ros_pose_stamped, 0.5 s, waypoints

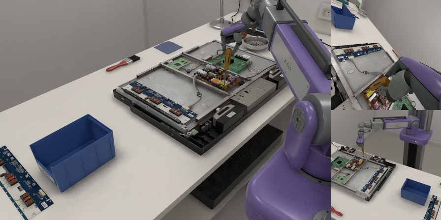R 569 -343 1058, 0 0 -100, 93 36 0, 2, tips 16 30 122, 16 62 122, 7 32 70, -8 29 64, -17 31 57. Camera -45 626 1596, 57 -56 -59, -71 -70 -2
pose: {position: {x: 0.5694, y: -0.3432, z: 1.0581}, orientation: {x: -0.564, y: -0.826, z: 0.001, w: 0.001}}
gripper: {position: 0.0025}
thumb: {thumb_x: 0.0160, thumb_y: 0.0296, thumb_z: 0.1218}
index: {index_x: 0.0157, index_y: 0.0620, index_z: 0.1222}
middle: {middle_x: 0.0069, middle_y: 0.0323, middle_z: 0.0697}
ring: {ring_x: -0.0075, ring_y: 0.0290, ring_z: 0.0643}
little: {little_x: -0.0169, little_y: 0.0305, little_z: 0.0570}

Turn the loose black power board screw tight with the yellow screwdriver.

pose: {position: {x: 0.5680, y: -0.3428, z: 1.0533}, orientation: {x: -0.560, y: -0.829, z: 0.001, w: 0.001}}
gripper: {position: 0.0000}
thumb: {thumb_x: 0.0198, thumb_y: 0.0624, thumb_z: 0.1060}
index: {index_x: 0.0218, index_y: 0.0317, index_z: 0.1101}
middle: {middle_x: 0.0068, middle_y: 0.0322, middle_z: 0.0702}
ring: {ring_x: -0.0078, ring_y: 0.0292, ring_z: 0.0631}
little: {little_x: -0.0161, little_y: 0.0306, little_z: 0.0575}
